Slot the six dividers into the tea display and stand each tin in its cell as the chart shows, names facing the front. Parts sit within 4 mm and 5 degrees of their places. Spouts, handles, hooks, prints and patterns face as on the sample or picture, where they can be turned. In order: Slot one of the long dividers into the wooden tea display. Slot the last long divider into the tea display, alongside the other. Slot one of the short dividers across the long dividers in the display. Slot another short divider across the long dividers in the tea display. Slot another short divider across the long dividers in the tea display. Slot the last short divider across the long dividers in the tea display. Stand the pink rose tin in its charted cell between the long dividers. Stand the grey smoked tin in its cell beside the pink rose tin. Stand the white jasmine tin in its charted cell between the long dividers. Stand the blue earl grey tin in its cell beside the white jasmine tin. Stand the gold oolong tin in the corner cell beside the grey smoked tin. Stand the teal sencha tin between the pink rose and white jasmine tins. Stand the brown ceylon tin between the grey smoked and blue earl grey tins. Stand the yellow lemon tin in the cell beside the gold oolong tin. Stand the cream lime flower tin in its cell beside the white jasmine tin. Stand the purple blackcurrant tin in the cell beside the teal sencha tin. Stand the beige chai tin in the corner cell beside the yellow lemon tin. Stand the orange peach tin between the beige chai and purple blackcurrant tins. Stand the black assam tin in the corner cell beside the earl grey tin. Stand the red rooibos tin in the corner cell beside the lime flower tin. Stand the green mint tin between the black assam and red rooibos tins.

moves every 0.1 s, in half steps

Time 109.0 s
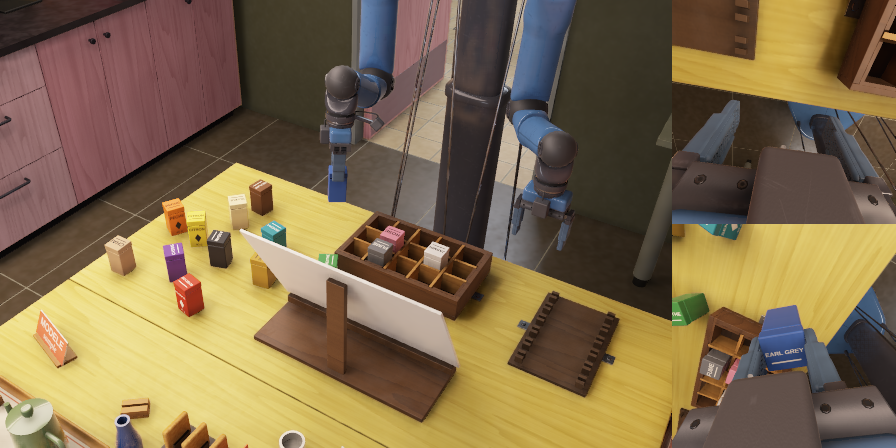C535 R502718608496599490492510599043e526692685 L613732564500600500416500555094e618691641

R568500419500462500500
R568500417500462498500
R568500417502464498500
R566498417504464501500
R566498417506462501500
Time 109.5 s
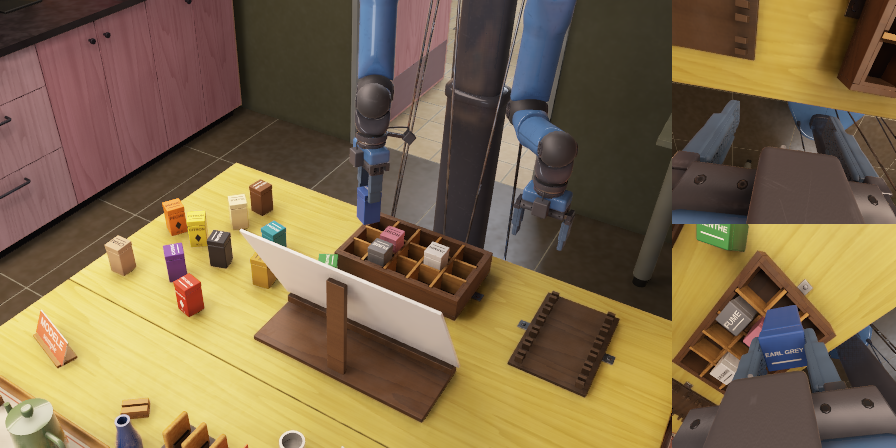C535 R520718585499600492458507591043e525690666 L613732564500600500416500555094e618691641

R566498417508462499500
R566500419510464500500
R566498419510466500500
R566498421506466499500
R565498423502464500500
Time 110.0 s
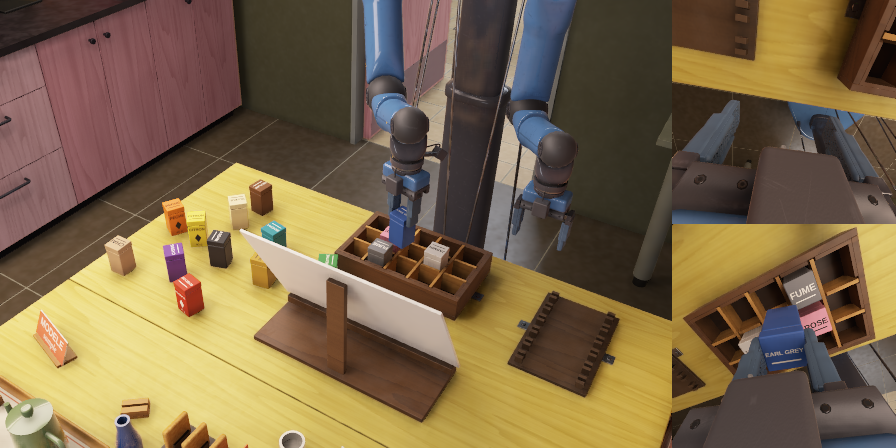C535 R538718563500600501430499572043e530681642 L613732563500600500416500555094e618691641

R559498432500466500500
R551498442498472500500
R537504456498480500500
R524508472498486500500
R510506488498492498500
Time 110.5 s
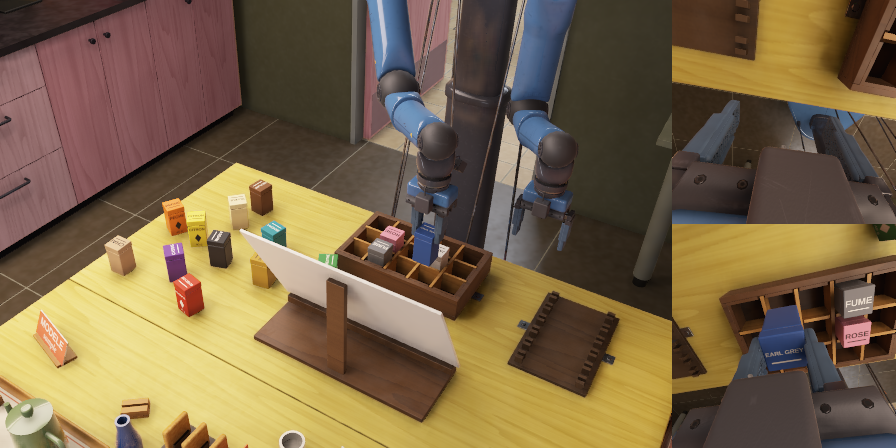C535 R549720550500600500417500555043e536672629 L613732563500600500416500555094e618691641

R503500496
R498498500500500500500
hold
R500502500
R500520500
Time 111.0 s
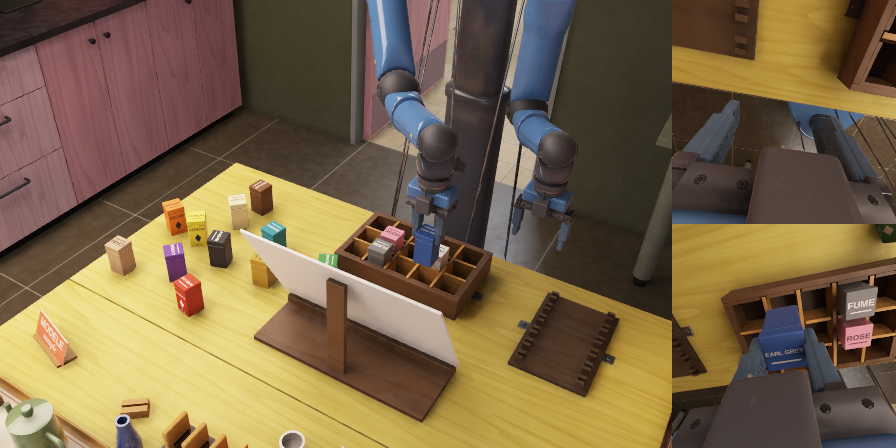C535 R549720550500600500416500555043e536671628 L613732564500600500416500555094e618691641

R500540500
R500558502
R500566500
R500566500
R500556500
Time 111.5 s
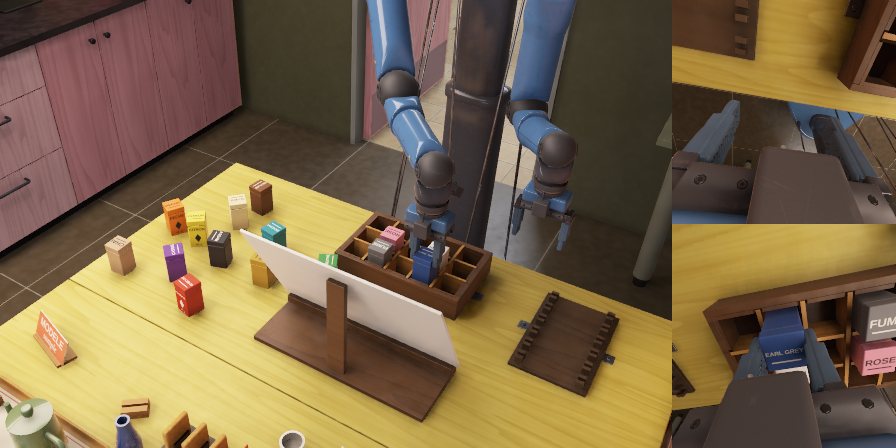C535 R548737550500600500416500555043e536671628 L613732564500600500416500555094e618691641

R500542500
R500528500498500500510
R500514502500500500504
R500506502
hold
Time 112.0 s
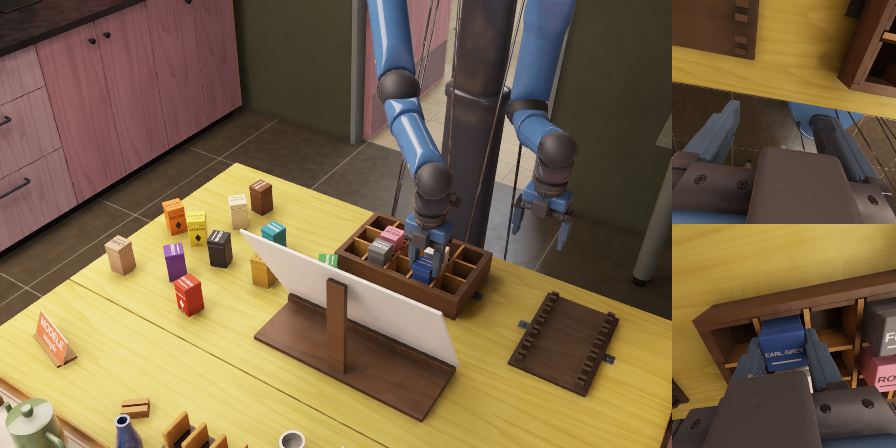C535 R548742550500600500416500555052e536671628 L613732564500600500416500555094e618691641

hold
hold
hold
hold
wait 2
R500488500
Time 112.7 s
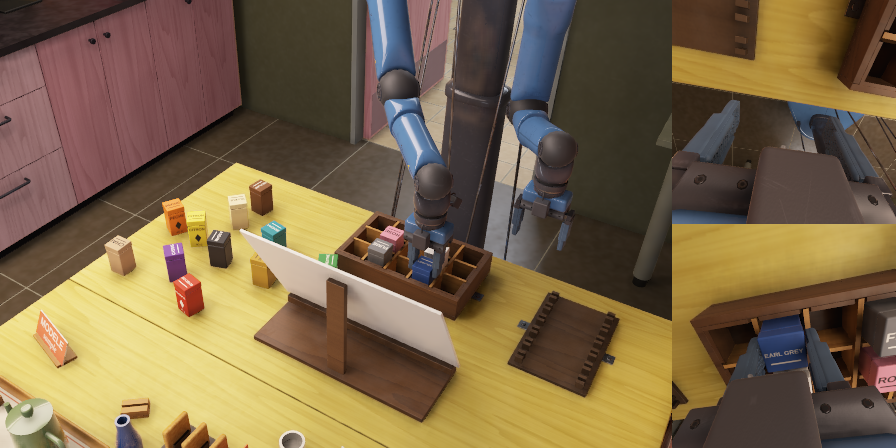C535 R548742550500600500416500555047e536671628 L613732564500600500416500555094e618691641

R500474500
R500464500
R496458501500500500515
R469466504500498500500
R438480507500496500500
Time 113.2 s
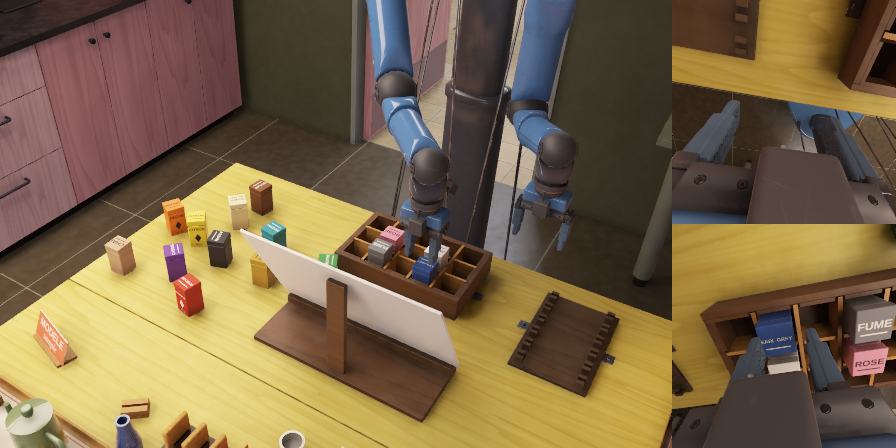C535 R544733551500600500416500554049e535672630 L613732564500600500416500555094e618691641

R413492510500494500500
R398498512500494500500
R392500511500494500500
R392500511500494500500
R392500513500494502500
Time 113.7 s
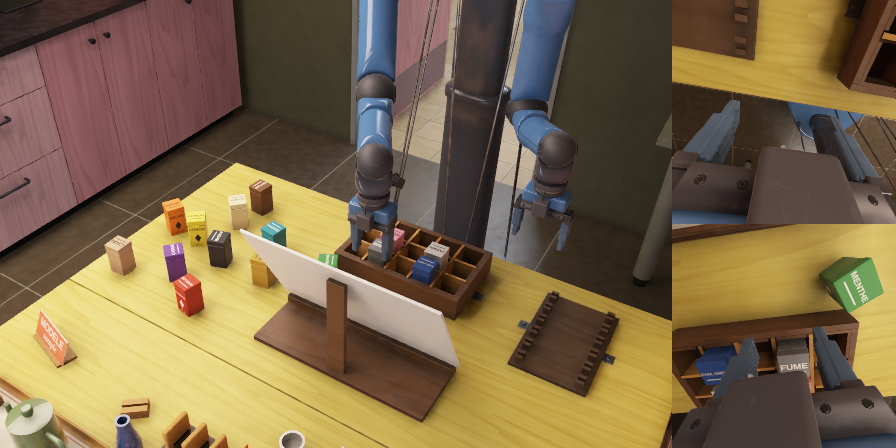C535 R516733554501600500413501549062e523676634 L613732564500600500416500555094e618691641

R392500513500494502500
R392500513
R392500511502496500500
R392500511502494500500
R392498511500494502500
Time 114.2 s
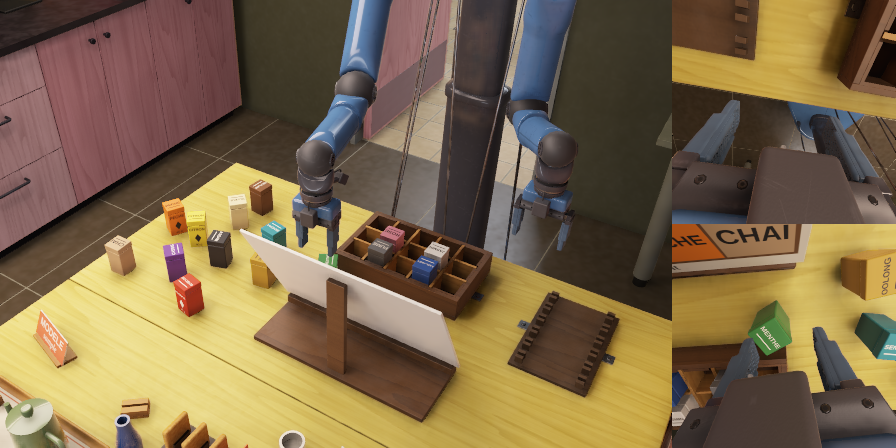C535 R486733558500600500410500544062e511674634 L613732564500600500416500555094e618691641

R394500513500494502500
R396498513500494500500
R407498509500494500500
R421500508
R442506508500498502500
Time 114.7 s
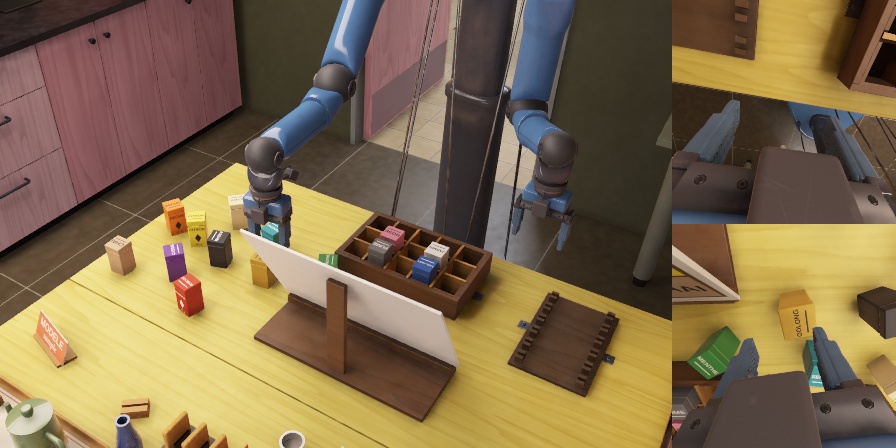C535 R462733561501600500409500540062e499669631 L613732564500600500416500555094e618691641

R462510505500498502500
R484508501
hold
hold
hold
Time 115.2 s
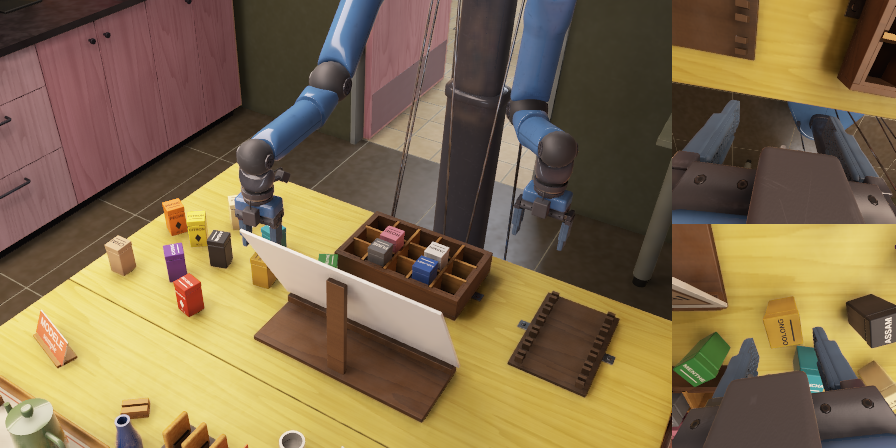C535 R458735561500600500408500540062e496667631 L613732564500600500416500555094e618691641

hold
hold
R500522500
R500544500
R500548500
R500538500
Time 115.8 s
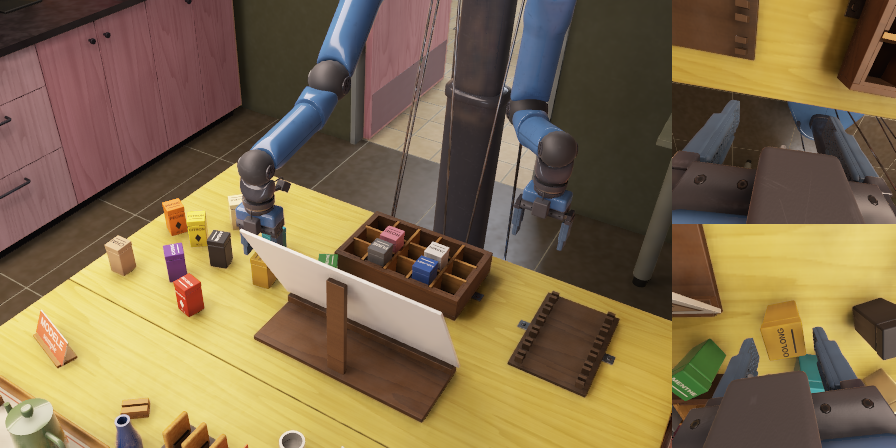C535 R458742561500600500408500540062e495665629 L613732564500600500416500555094e618691641

R500522500
hold
hold
R500498502500500500460
R500500500500500500460
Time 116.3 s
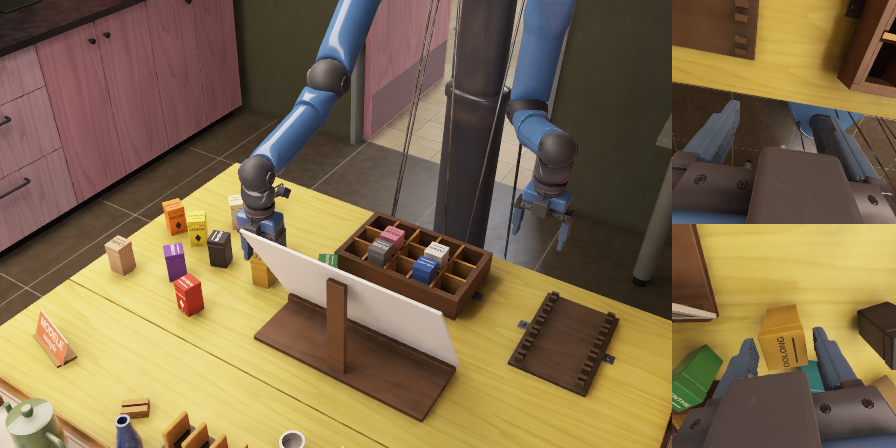C535 R457745561500600500408500540062e495665629 L613732564500600500416500555094e618691641

R500500500500500500460
hold
R500500500500500500460
R500500500500500500490
R500496500500502500490
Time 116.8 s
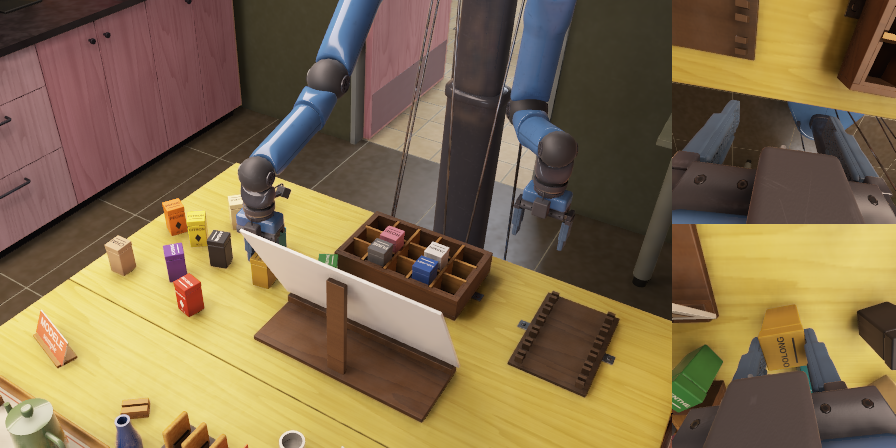C535 R457745561500600500408500540043e495664628 L613732564500600500416500555094e618691641

R502482500500508500490
R502466500500516500500
R508456503500526500500
R513452505500534500500
R521452506500538500500
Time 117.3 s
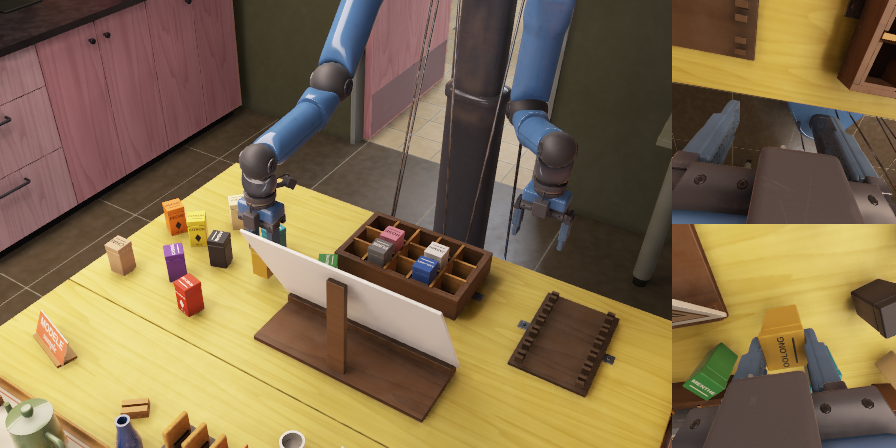C535 R458737561500600500415500553043e497668631 L613732563500600500416500555094e618691641

R527456507500538500500
R531462508500536498500
R537466509500536498500
R541472510500538500500
R543474510500538500500
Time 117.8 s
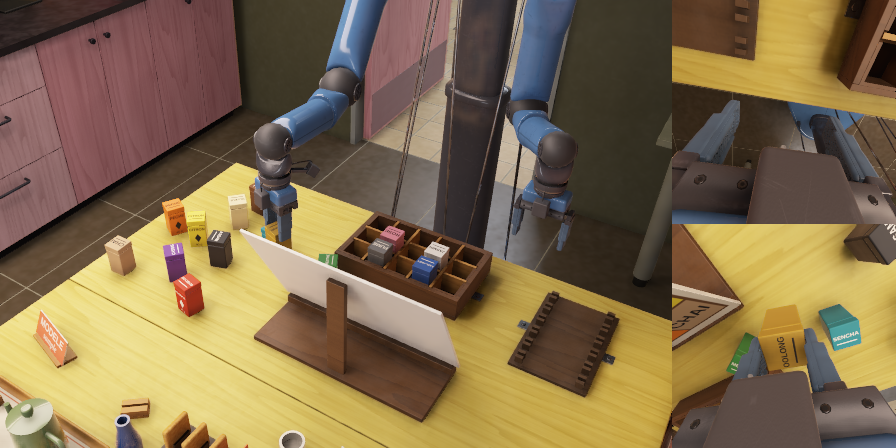C535 R468726564500600500443500582043e503673636 L613732563500600500416500555094e618691641

R545478512500536500500
R546482513500536500500
R548484513500536498500
R546486513500538498500
R547488511500538500500
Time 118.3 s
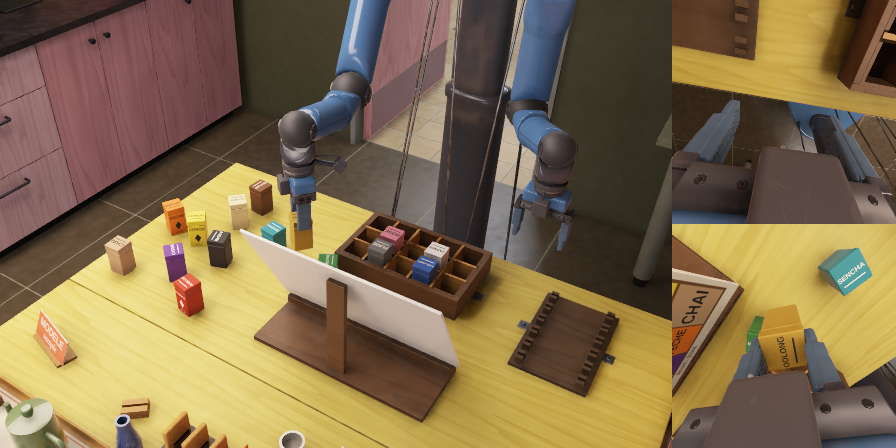C535 R480721566500600500471500596043e509678640 L613732564500600500416500555094e618691641

R548490513502536500500
R551492511500536500500
R551494511500538500500
R548494513500538500500
R548494513500536498500
